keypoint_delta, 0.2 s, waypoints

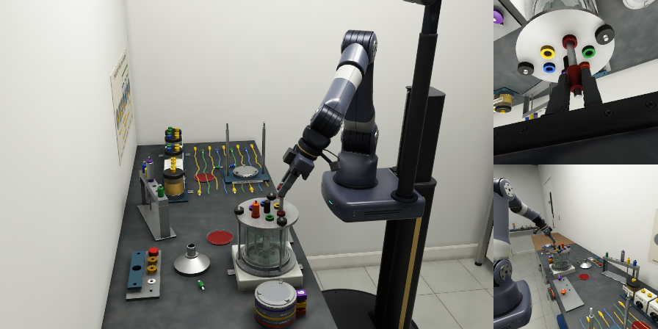R 100 585 1189, -49 87 0, 0 0 -100, 19. Base. Camera 1713, 0 39 92, 100 0 0

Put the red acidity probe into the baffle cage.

R501538499500499493500499509 B500500500
